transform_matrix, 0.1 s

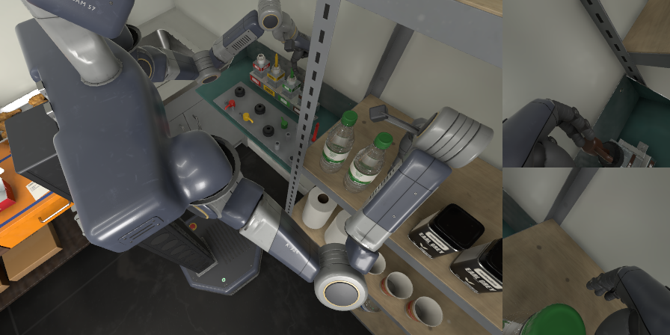R 493 -356 1230, 0 0 -100, 94 34 0, 96, tips 15 -12 123, 21 106 124, 4 106 125, -13 107 122, -28 104 102. L 580 72 1144, 2 -1 -100, -92 38 -2, 39, tips 14 -20 124, 24 -74 125, 6 -74 125, -10 -40 64, -22 -40 56. Base. Camera 59 -432 1744, 23 43 -87, 82 -57 -7
right matrix: -0.337 0.942 -0.004 0.493 0.942 0.337 -0.001 -0.356 0.001 -0.004 -1.000 1.230; gripper: 0.096; thumb: 0.015 -0.012 0.123; index: 0.021 0.106 0.124; middle: 0.004 0.106 0.125; ring: -0.013 0.107 0.122; little: -0.028 0.104 0.102
left matrix: -0.380 -0.925 0.019 0.580 -0.925 0.380 -0.009 0.072 0.001 -0.021 -1.000 1.144; gripper: 0.039; thumb: 0.014 -0.020 0.124; index: 0.024 -0.074 0.125; middle: 0.006 -0.074 0.125; ring: -0.010 -0.040 0.064; little: -0.022 -0.040 0.056
base: 0.000 0.000 0.000

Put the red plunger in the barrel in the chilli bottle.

right matrix: -0.335 0.942 -0.004 0.493 0.942 0.335 -0.001 -0.357 0.000 -0.004 -1.000 1.230
left matrix: -0.380 -0.925 0.009 0.566 -0.925 0.380 -0.006 0.021 0.002 -0.011 -1.000 1.140; gripper: 0.040; thumb: 0.015 -0.019 0.124; middle: 0.007 -0.074 0.125; ring: -0.010 -0.040 0.065; little: -0.021 -0.040 0.057
